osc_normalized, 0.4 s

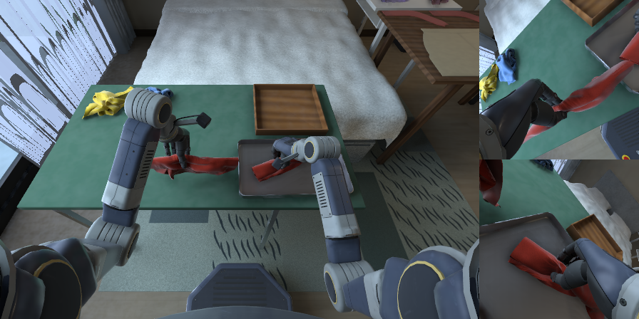R 482 -140 823, 0 0 -100, 91 42 0, 14, tips 16 31 125, 21 61 126, 4 60 125, -12 56 122, -28 58 109. L 422 163 922, -37 0 -93, -93 0 37, 0, tips 15 -35 126, 23 -51 126, 4 -50 125, -13 -48 122, -28 -49 109. Base. Head 0 57. Camera 72 0 1453, 56 0 -83, 0 -100 0

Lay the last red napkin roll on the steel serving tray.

[0.057, 0.022, 0.000, 0.001, 0.006, -0.140, 0.81, -0.005, 0.012, -0.005, 0.000, -0.008, 0.000, 0.000, -0.014, 0.000, 0.000, -0.009, 0.000, 0.000, -0.006, 0.000, 0.000, 0.000, 0.000, 0.000, 0.000, 0.000, 1.00, 0.000, 0.000, 0.000, 0.000, 0.000, 0.000, 0.000, 0.000, 0.000, 0.000, 0.000, 0.000, 0.000, 0.000, 0.000, 0.000, 0.000, 0.000, 0.000, 0.000]
